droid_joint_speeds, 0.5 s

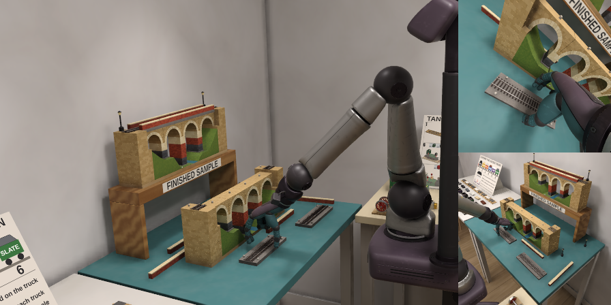R joints -71 16 -43 124 -38 15 69, 447 178 32, 2 2 -100, 100 -5 2, 71, tips 15 4 124, 24 90 125, 6 90 125, -10 40 66, -22 39 60. Torso joints 530. Camera -161 1477 643, 46 -86 -23, -88 -46 -6

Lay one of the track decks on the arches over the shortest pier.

[-0.01, 0.10, -0.03, 0.02, -0.01, -0.11, 0.06, 0.45, 0.000, 0.020, 0.000, 0.000, -0.019, 0.000, 0.000, -0.019, 0.000, 0.000, 0.000, 0.000, 0.000, 0.000, 0.000, 0.000]
